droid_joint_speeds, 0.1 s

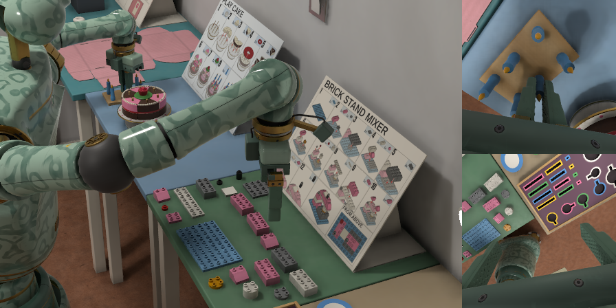R joints 134 41 -101 61 -127 138 148, 603 -355 339, 0 0 -100, 0 -100 0, 110. L joints 141 115 -122 85 112 -109 -120, 283 683 40, 1 -1 -100, 77 -64 2, 10. Torso joints 196. Base. Camera 461 -1454 1081, 6 86 -51, 100 -6 1

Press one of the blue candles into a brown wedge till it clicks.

[0.00, 0.00, 0.00, 0.00, 0.00, 0.00, 0.00, 0.00, -0.06, -0.03, 0.12, 0.02, 0.08, -0.10, 0.06, 1.00, 0.000, 0.000, 0.000, 0.00]
